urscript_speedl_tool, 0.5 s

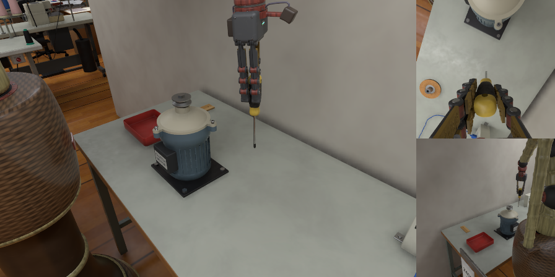R 93 290 634, 7 100 -3, 41 0 91, 31. Base. Camera 623, -3 55 83, 100 5 0

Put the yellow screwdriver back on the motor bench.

speedl(in_tool([-0.197, -0.063, 0.134, 0.05, -0.17, 0.34]), a=5)
rq_move(255)
set_base([0.000, 0.000, 0.000])
